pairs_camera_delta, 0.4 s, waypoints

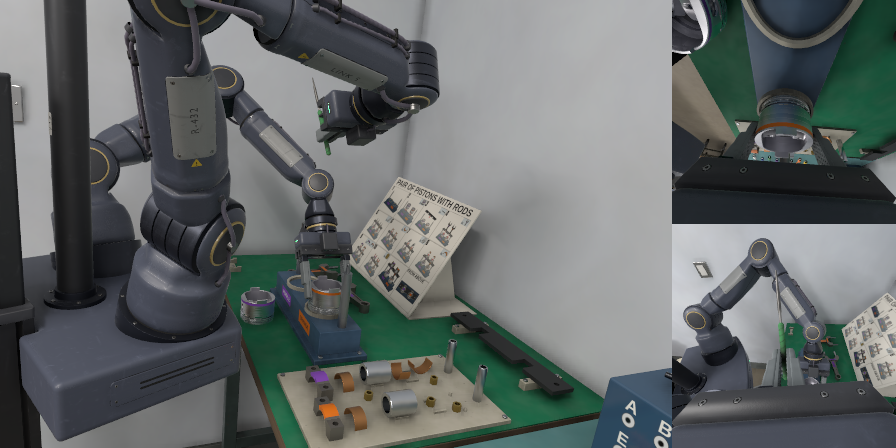R -15 -149 820, -50 18 85, 85 -5 52, 7. L -17 137 1002, 10 96 -26, 93 0 37, 72. Base. Camera 484, 10 -96 -25

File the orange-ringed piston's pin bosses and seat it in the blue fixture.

R: position x=+0 y=+0 z=+0 grip=-7 | L: position x=+0 y=+4 z=+1 rotation rx=+0.0 ry=+0.0 rz=-0.2 grip=-10 | base forward=+0 left=+0 turn_left=+0.0
